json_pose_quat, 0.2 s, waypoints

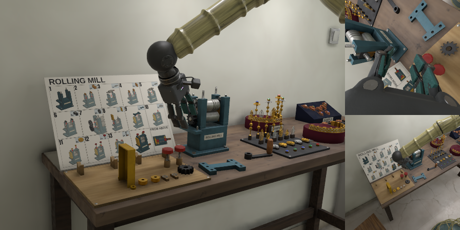R 759 -302 150, -14 -53 -84, 15 82 -54, 53. Base. Camera 369 740 400, 37 -90 -22, -92 -39 4
{"arm": {"position": [0.759, -0.302, 0.150], "rotation": [0.044, -0.092, -0.954, 0.281], "gripper": 0.053}, "base": [0.000, 0.000, 0.000]}

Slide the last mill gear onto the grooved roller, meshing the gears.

{"arm": {"position": [0.748, -0.278, 0.143], "rotation": [-0.052, -0.249, -0.924, 0.285]}}
